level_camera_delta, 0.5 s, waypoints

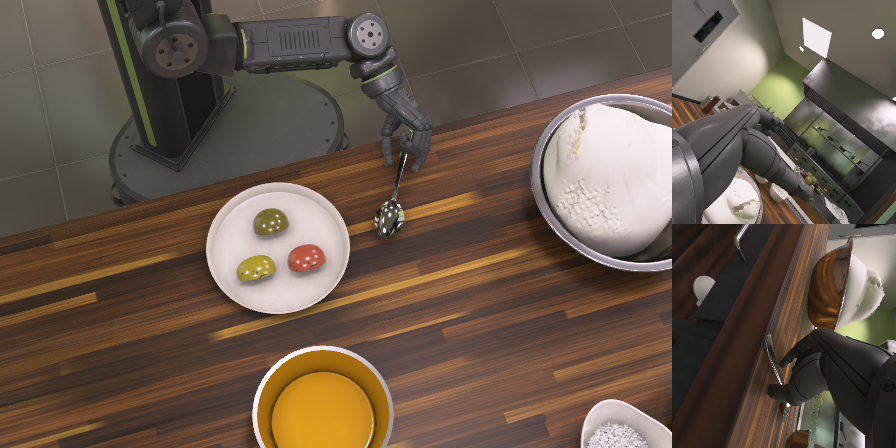R 124 1365 745, -16 68 -71, 98 0 -22, 16, tips 12 19 104, 13 59 105, 5 36 63, -8 34 55, -18 33 50. L 316 964 933, -29 -6 -96, -94 21 27, 81, tips 13 10 103, 18 -89 104, 3 -89 105, -11 -90 102, -24 -88 86. Camera 1375, 1 91 42, 100 -2 0

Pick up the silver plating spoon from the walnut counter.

R500498500499500500493t500504500i500494500m500500500r500500500l500501500 L500500500500500500500
